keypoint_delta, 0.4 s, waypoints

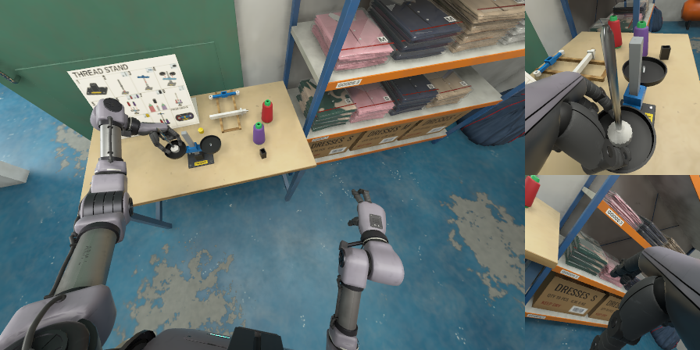R 326 620 140, 13 90 41, 19 -43 88, 96, tips 15 -12 123, 26 105 124, 5 106 125, -11 40 66, -27 38 59. L -375 629 401, 32 88 -35, -66 -5 -75, 25, tips 16 -19 124, 23 -74 125, 5 -44 69, -11 -40 63, -27 -39 56. Base. Head 9 67. Camera 739, 0 92 40, 100 0 0

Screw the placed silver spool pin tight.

R500500499t500500501i500500500m500500500r500500499l500500500 L483497475553500540509501552t500500500i500500500m500501505r500500503l500501503
